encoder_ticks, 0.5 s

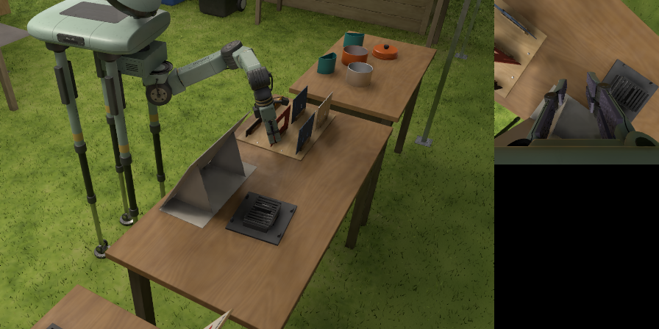R joints -26 116 83 85 80 98 -88, 782 -159 216, 25 12 -96, 46 -89 0, 34. Torso joints 609. Base. Camera 1127 -1596 1183, -24 76 -60, 95 32 3
1751,3372,2992,3013,2960,3163,1052,34,609,0,0,2048

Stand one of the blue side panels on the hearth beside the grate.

1652,3370,3015,2967,2969,3193,966,34,608,0,0,2048
